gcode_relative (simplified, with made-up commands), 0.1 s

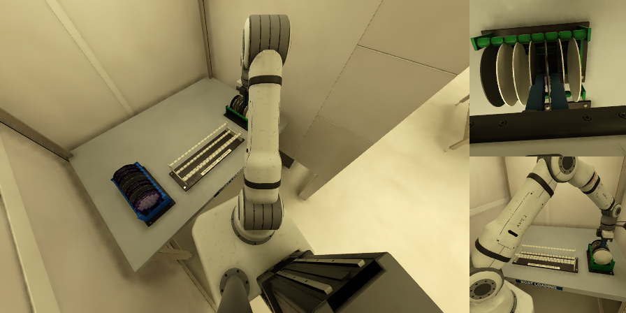R 590 -271 118, 0 0 -100, -94 -34 0, 7. Camera -14 118 682, 48 -25 -84, -46 -89 0

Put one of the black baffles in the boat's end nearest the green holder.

G91 G1 X0.0 Y0.1 Z-0.6 A0.0 B0.0 C0.0 S0.5
